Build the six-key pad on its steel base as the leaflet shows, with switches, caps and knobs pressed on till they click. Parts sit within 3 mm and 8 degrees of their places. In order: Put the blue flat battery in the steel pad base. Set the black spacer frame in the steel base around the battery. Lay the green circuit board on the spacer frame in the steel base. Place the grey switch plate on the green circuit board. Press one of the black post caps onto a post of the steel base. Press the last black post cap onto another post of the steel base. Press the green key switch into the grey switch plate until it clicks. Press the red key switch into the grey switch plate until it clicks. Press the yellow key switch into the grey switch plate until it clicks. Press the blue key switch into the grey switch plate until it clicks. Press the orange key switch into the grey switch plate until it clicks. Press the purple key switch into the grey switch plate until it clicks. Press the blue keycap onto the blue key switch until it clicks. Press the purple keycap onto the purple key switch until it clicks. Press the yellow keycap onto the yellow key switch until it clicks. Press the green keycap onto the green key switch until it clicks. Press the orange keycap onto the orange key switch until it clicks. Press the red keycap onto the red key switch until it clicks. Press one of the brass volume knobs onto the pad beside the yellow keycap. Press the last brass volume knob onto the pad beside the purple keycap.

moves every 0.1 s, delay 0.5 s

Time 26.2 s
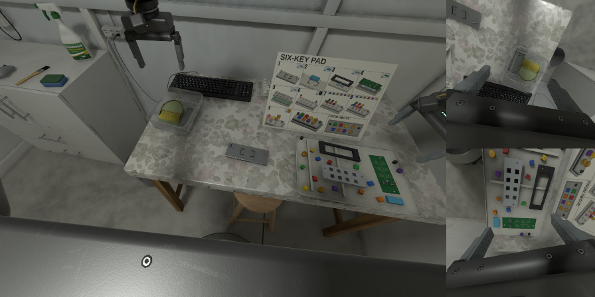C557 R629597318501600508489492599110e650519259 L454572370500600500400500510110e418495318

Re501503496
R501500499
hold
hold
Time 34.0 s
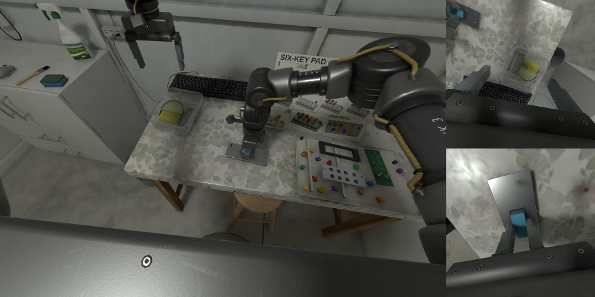C557 R524644343500600500525500597023e575548324 L454572370500600500400500510110e418495318

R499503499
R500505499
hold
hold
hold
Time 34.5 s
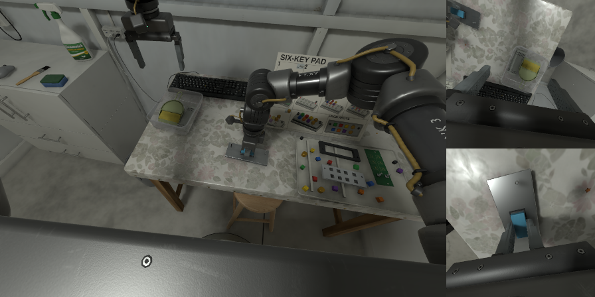C557 R523645343500600500525500597023e575548324 L454572370500600500400500510110e418495318

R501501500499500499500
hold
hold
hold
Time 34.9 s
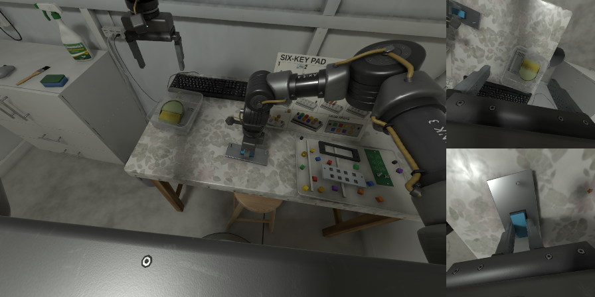C556 R523646343500600500525500597023e575549325 L454572371500600500400500510110e418495319

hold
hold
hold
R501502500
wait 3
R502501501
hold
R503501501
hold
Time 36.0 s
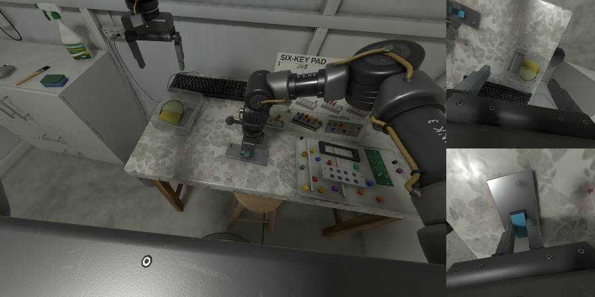C556 R523646343500600500525500597023e574549325 L454572370500600500400500510110e419495319

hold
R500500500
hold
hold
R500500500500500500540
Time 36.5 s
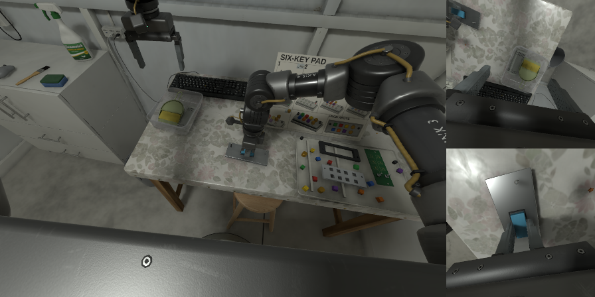C557 R524646343500600499525501597023e574549324 L454572370500600500400500510110e419495318

R500500500500500500540
R500500500500500500540
R500500500500500500540
hold
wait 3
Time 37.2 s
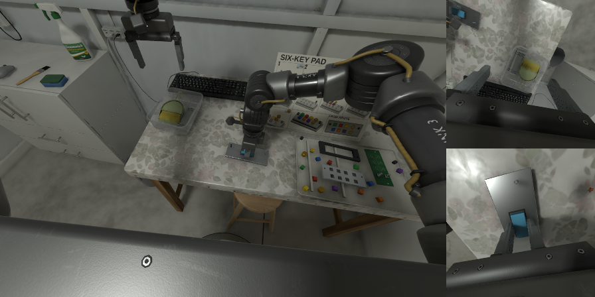C557 R524646343501600499525501597033e574549324 L454572370500600500400500510110e419495319

hold
hold
R500484500e502485500
R501469500
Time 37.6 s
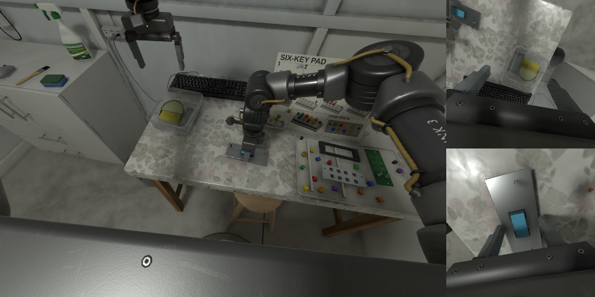C557 R524646343501600499525501597065e574549324 L454572370500600500400500510110e418495318

R507468500
R515478499501500501500
R529487500
R542492501500499500500
R552496500
R555499499
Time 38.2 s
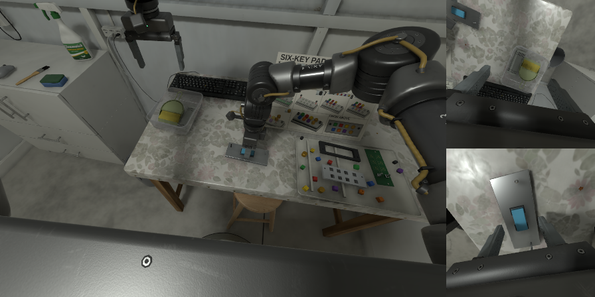C557 R524638343501600500525500597065e575544324 L454572370500600500400500510110e419495318

R556500500500499500500
R556500500
R557500500
R557500500e538496478
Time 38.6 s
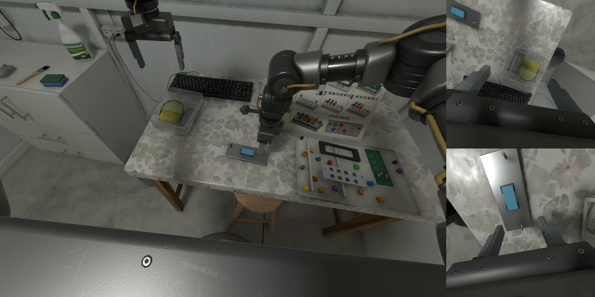C557 R538633343500600500524500597065e586539322 L454572370500600500400500510110e418495318

R557500500500499500500e535495477
R556499500
R557500500
R556500501500499499500
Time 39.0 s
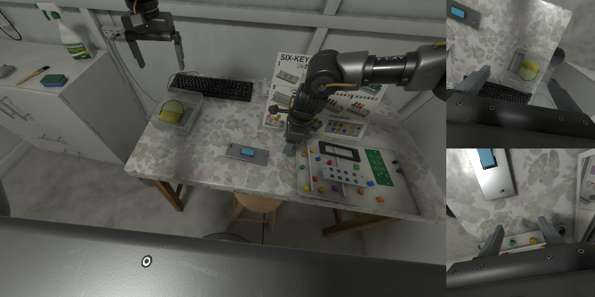C557 R561633343500600500523500597065e606538315 L454572370500600500400500510110e418495318

R557500500
R556500500
R552503500500499500500
R544506500
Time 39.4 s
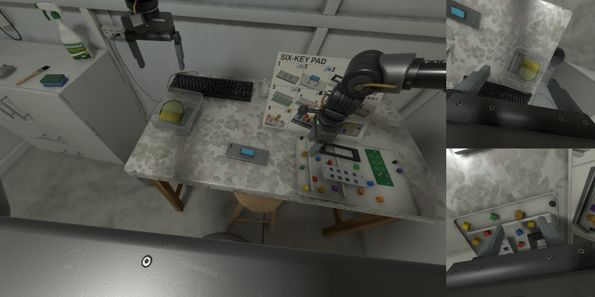C557 R585633343499600500522500598065e621536305 L454572370500600500400500510110e419495318

R532510500
R519512500
R508508500
hold
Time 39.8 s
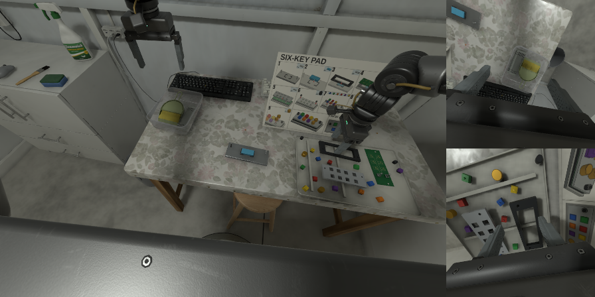C557 R608633344500600500521500598065e632537296 L454572370500600500400500510110e418495318

hold
hold
R500502500500500503500
R501505500500500506500
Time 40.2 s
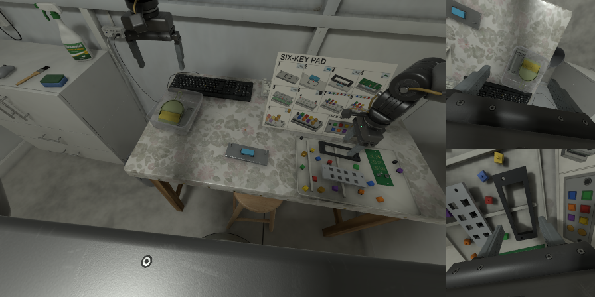C557 R620637344500600500520500598065e636539292 L454572370500600500400500510110e418495318

R502507500501500508500
R501508500501500508500
R500509500501500505500
R499511500
R498513500
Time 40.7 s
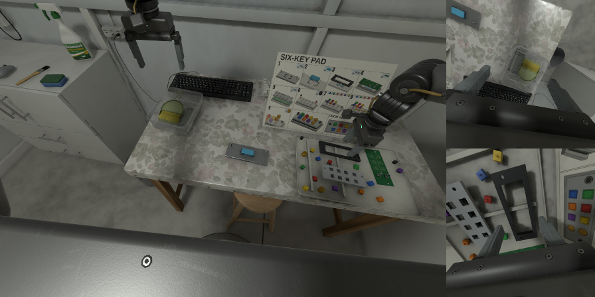C557 R620637344499600500520500598065e637540291 L454572370500600500400500510110e419495318

R498513501
R498510501
R499506500
hold
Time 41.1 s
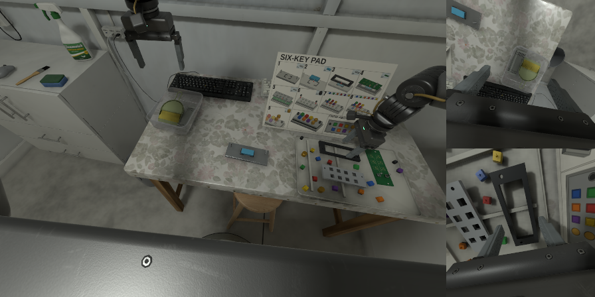C556 R621641344489599501520501598065e638543289 L454572370500600500400500510110e418495319

hold
hold
R500500500500500500487
hold
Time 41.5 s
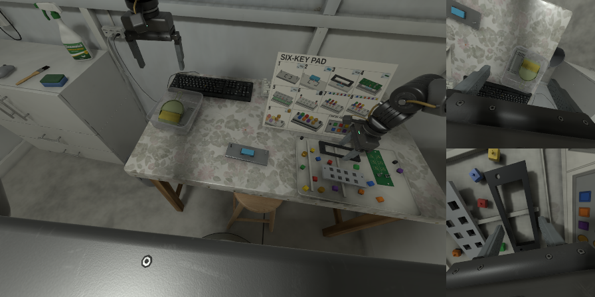C557 R620646344489599501520501598065e638546290 L454572370500600500400500510110e419495318

hold
hold
R500500500500500500492
hold
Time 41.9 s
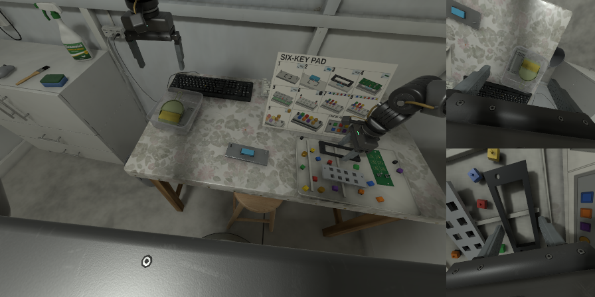C557 R620646344489599501520501598065e638547290 L454572370500600500400500510110e419495318

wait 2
R502491499500500495500e496489503
R502481499499501490500
R497473500498510491500
R489471500498520495500
R478475501499528498500
R468482501500532499500
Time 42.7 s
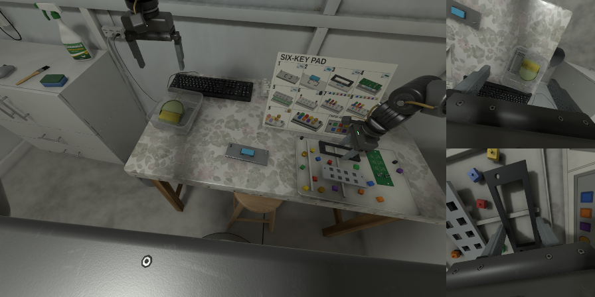C557 R620647344489599501520501598057e638547290 L454572370500600500400500510110e419495318

R461490501500534500500
R459495501500534500500
R459499501500534500500
R458500502500535501500
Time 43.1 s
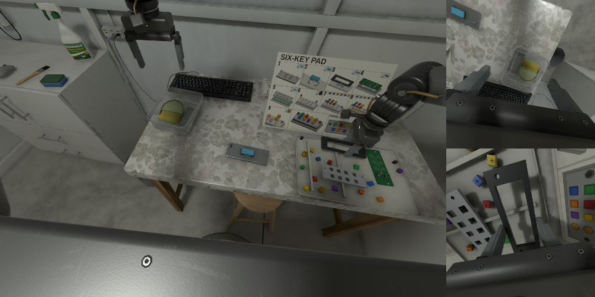C557 R619637344499600500534500594057e636540292 L454572370500600500400500510110e419495318

R459500502500534501500e480499518
R459500501500534500500e477493519
R458499501500535500500e476497519
R458499501500535500500e476501518
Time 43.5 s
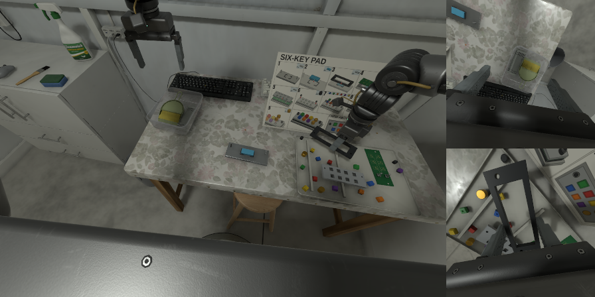C557 R604632344500600500573500568057e632539296 L454572370500600500400500510110e419495318

R459500501500535501500e473498518
R459500501500535500500e471496518
R459499501500534500500
R457499501500535500500e469502517
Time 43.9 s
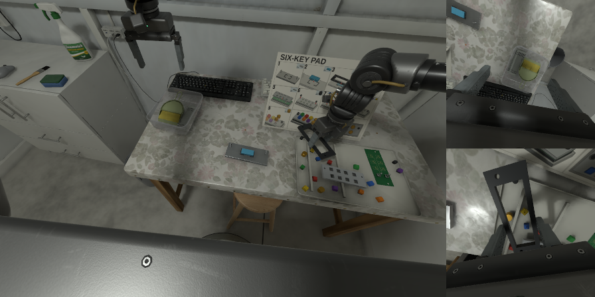C557 R587632345500600500597500526057e624539303 L454572370500600500400500510110e418495318

R458500501500535501500e469498515
R458500501500535500500e466499515
R459499501500535500500e467498513
R458499501500535500500e465496512
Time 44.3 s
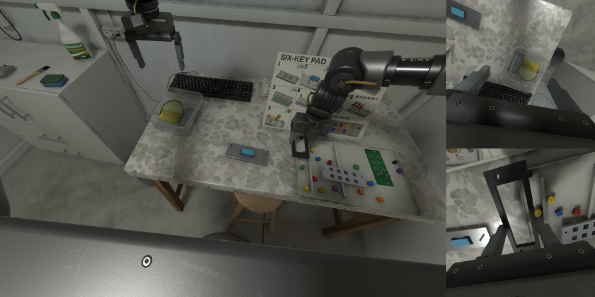C557 R570632345500600500597500476057e613538311 L454572370500600500400500510110e418495318

R459499501500534500500
R459500501500535500500
R459501501500535500500e463501508
R459503502500534500500e461501507
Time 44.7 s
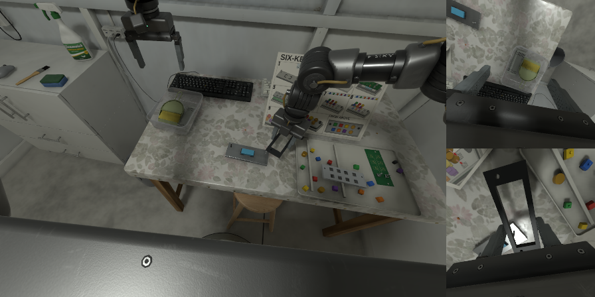C557 R552632346500600500574500433057e600539317 L454572370500600500400500510110e419495318

R463505501500532500500e465505505
R468509500501529500500e472514504
R479511501501521500500e483515503
R489512501500514501500e489513501
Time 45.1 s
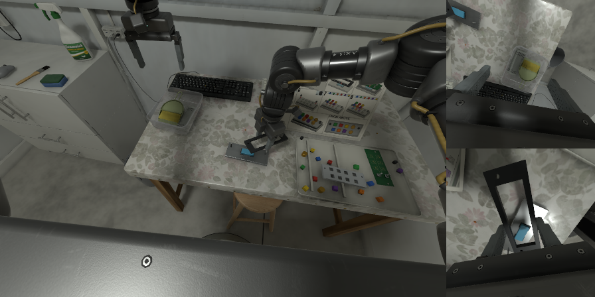C557 R535632346500600500533500406057e586539322 L454572370500600500400500510110e419495318

R497508500
R500503500500502500500
hold
hold
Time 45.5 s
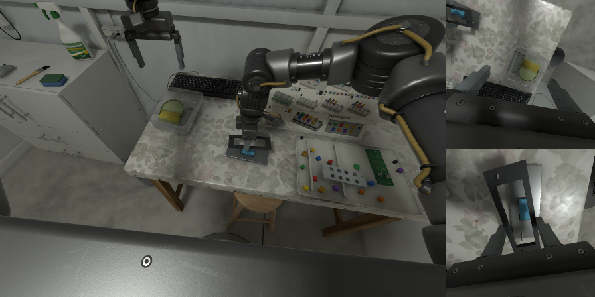C557 R520634347500600500488500401057e571541324 L454572370500600500400500509110e419495318

R507500493500501500500
R513501489
R511501491501501501500
R505501496
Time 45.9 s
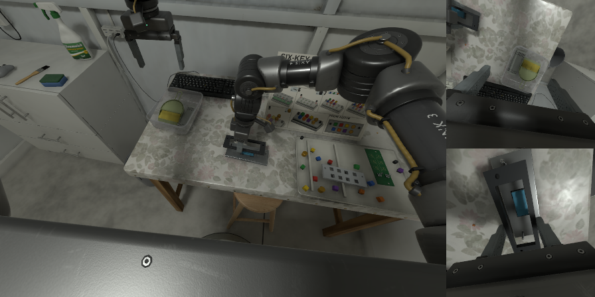C557 R517637347500600500475500403057e568545325 L454572370500600500400500510110e419495318

R500500499500500500500
R499500500
hold
hold
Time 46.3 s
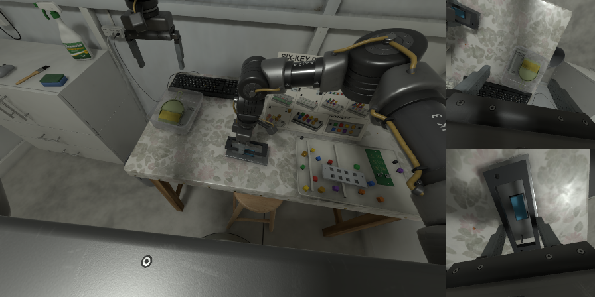C557 R519638345500600500474500403057e572545324 L454572370500600500400500510110e419495318

hold
hold
R500500500
R500501501
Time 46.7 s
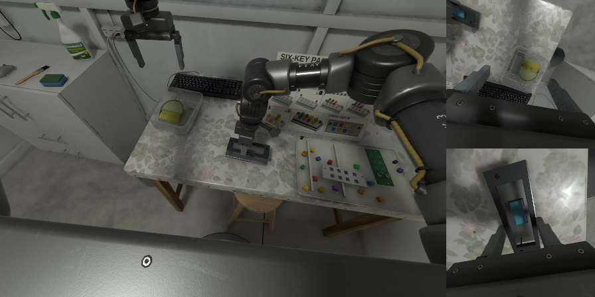C557 R520638344499600501474500404057e573545324 L454572370500600500400500510110e419495318

R500502501
R500504500
R500506499
R500506500
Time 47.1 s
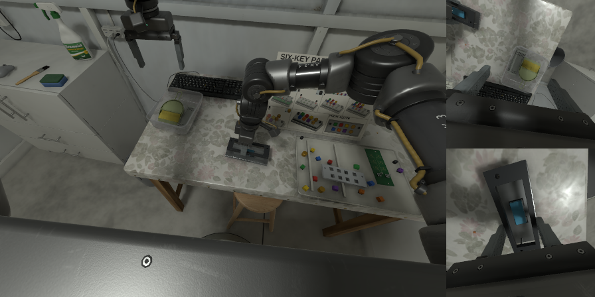C557 R520638344499600501474500404057e573545324 L454572370500600500400500510110e419495318

R500506500
R500505500
R500506500500500500500
R500506500
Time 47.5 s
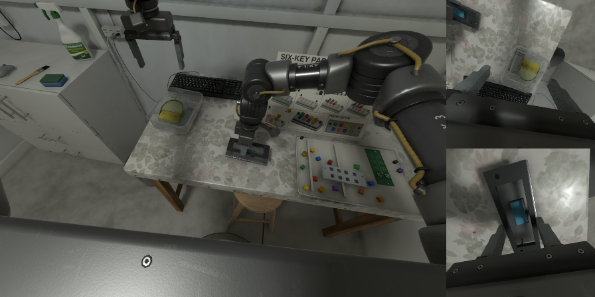C557 R520639344499600501474500404057e573546324 L454572370500600500400500510110e419495318

R500506500
R500506500
R500506500
R500505500
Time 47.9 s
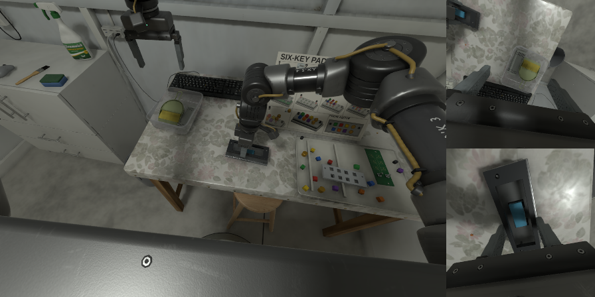C557 R520641344499600500474500404057e573548324 L454572370500600500400500510110e419495318

R500504500
R500503500
hold
hold
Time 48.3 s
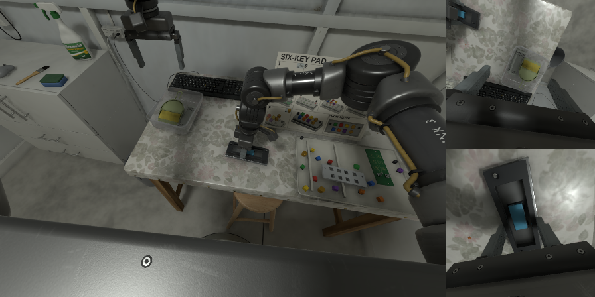C557 R520644344499600500474500403057e573550325 L454572370500600500400500510110e419495318

R500500500500500500500
hold
hold
hold
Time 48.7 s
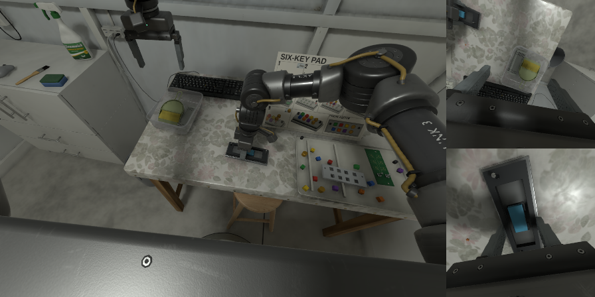C556 R520646344499600501474500403057e572551325 L454572370500600500400500510110e419495318

hold
R500500500500500500510
R500500500500500500508
hold
hold
R500500500
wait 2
R500484500499500500500
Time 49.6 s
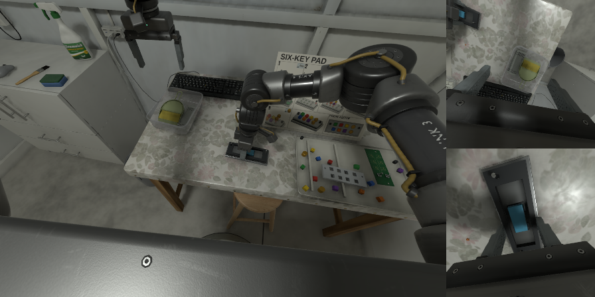C557 R520646344499600501474501403061e572551325 L454572370500600500400500510110e419495318

R501469499499501500500e502475499
R507468499500503500500e506467498
R514479497500506499500e512475497
R527486495500509499500
R539491493499512500500
R548495492499515500500
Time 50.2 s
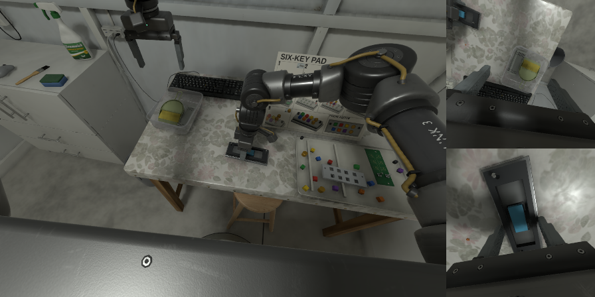C557 R520644344499600500474500403065e573550324 L454572370500600500400500510110e419495318

R553498491500516500500
R553500491500516500500
R552500491500516500500e548497481
R552500491500516500500
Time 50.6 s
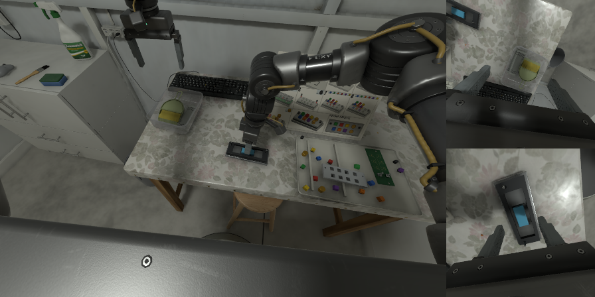C556 R526633343500600501466501406065e578539323 L454571370500600500400500510110e419495318

R553499491500516500500
R554500490499516500500
R553500490499516500500
R552500490500516499500
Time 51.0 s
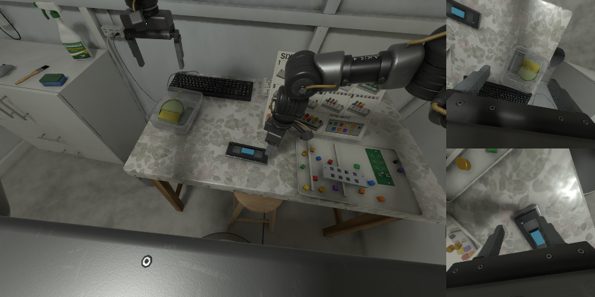C557 R547632339500600500447500415065e598539318 L454571370500600500400500510110e419495318

R553500491500516499500e536498469
R553500491500516500500e534498467
R553500491500516500500
R553500491500516500500
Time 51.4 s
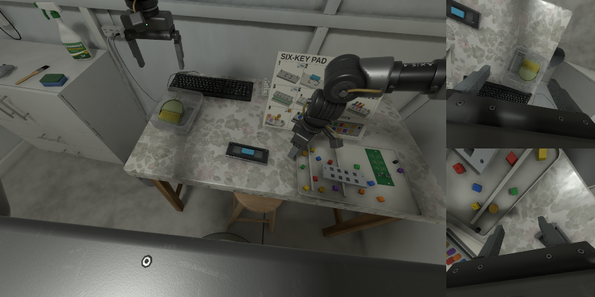C557 R569632336499600500428500430065e618539308 L454571370500600500400500510110e419495318

R552500491500516499500
R552500490500516499500
R553500490500516500500e518501471
R553500491500516500500
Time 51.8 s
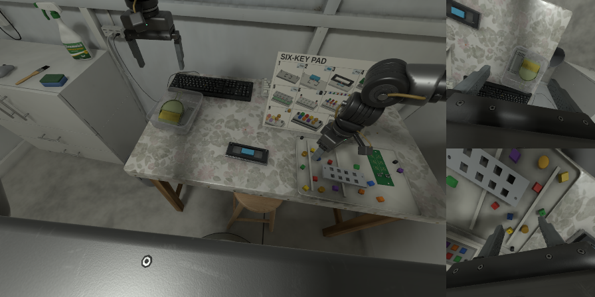C557 R591632332500600500414500449065e633539295 L454572370500600500400500510110e419495318

R553500491500516500500
R553501491500516499500
R552502491500516499500
R547506492500514499500
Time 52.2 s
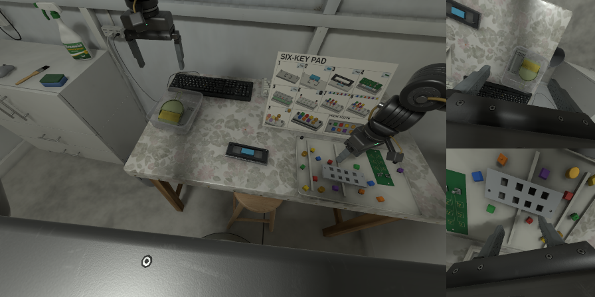C557 R613632328500600500405500470065e644541281 L454571370500600500400500510110e419495318

R539511493500513500500
R526515495500510500500
R514515498500507499500
R505510500
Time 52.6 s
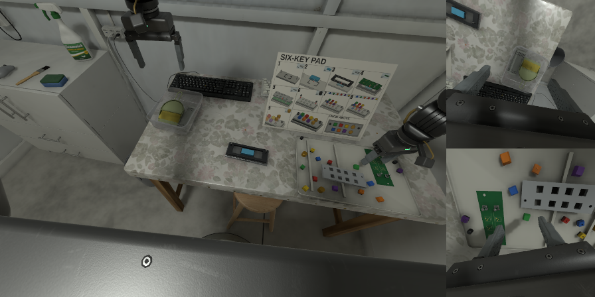C557 R635633324499600500400499493065e650542270 L454572370500600500400500510110e418495318

hold
hold
hold
R498499507e496496508
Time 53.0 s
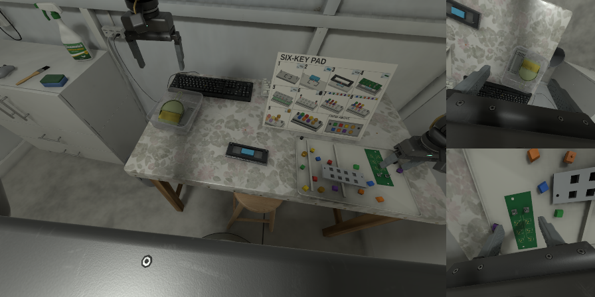C556 R652637322499600500401499511065e653546265 L454572370500600500400500510110e418495319

R496498515
R495498520500501500500
R496499517
R498500510
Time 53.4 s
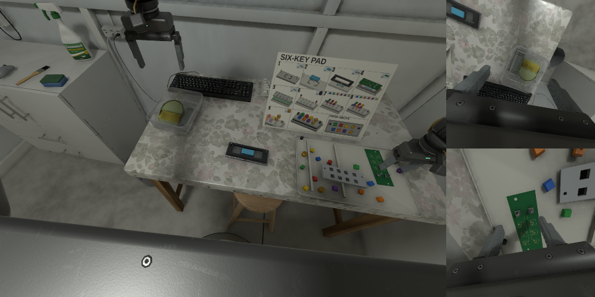C557 R653640322500600500401500514065e653547266 L454572370500600500400500510110e419495318

hold
hold
hold
R500507500
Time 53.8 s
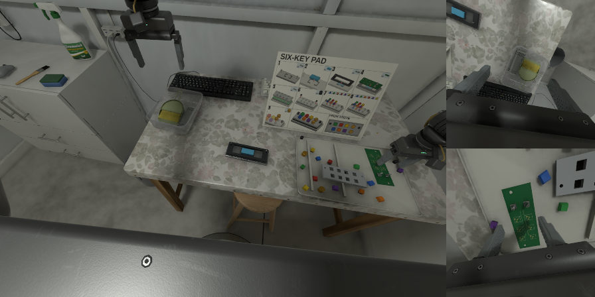C557 R652639326500600500401500515065e650545271 L454571370500600500400500509110e419495318

R500515500501499500500
R501521500
R501520500
R500515500
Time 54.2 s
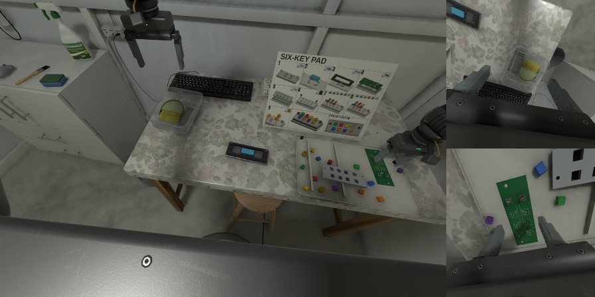C556 R651639329500600500401500515065e649545273 L454571370500600500400500510110e419495318

R500509500
R499504500
hold
R500500500
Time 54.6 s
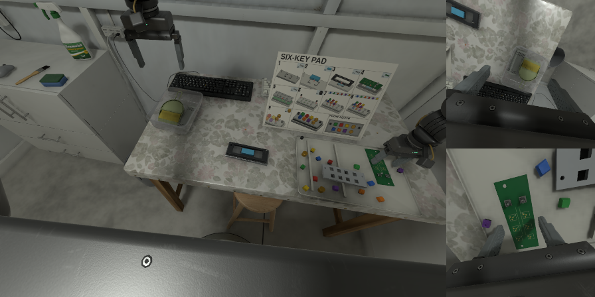C557 R651644329500600500401500514065e649548274 L454571370500600500400500510110e419495318

hold
R500500499500500500487
hold
hold
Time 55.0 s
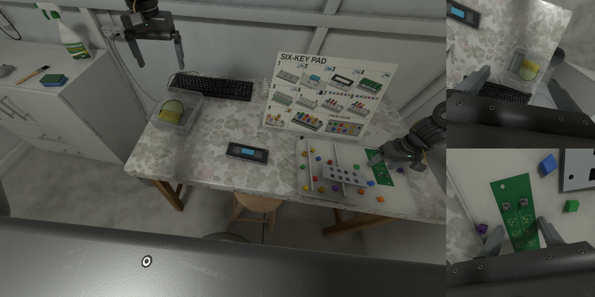C557 R651649329500600501401500514065e648550275 L454571370500600500400500510110e419495318

R500500500
hold
R500500500500500500492
hold
hold
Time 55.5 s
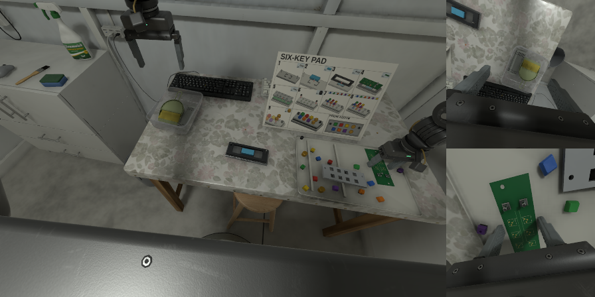C557 R651649329500600501401500514058e648550275 L454571370500600500400500510110e419495318

R500491500
R499480500499500500500
R493469501499495500500
R484465502500490500500e500479498
R469469504500486500500
R455478505499484500500
R446489507499483500500
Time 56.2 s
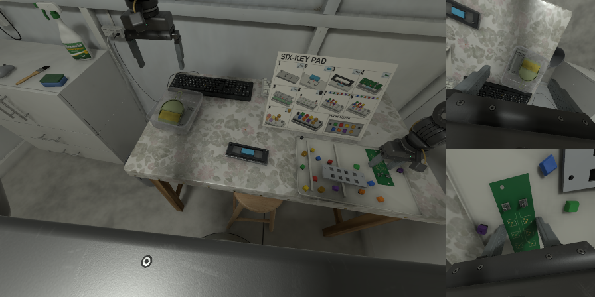C557 R651648329500600501401500514057e649550274 L454571370500600500400500510110e419495318

R444496508500483500500
R444500508500483501500e486495522
R444500507500483501500
R444500507500483501500
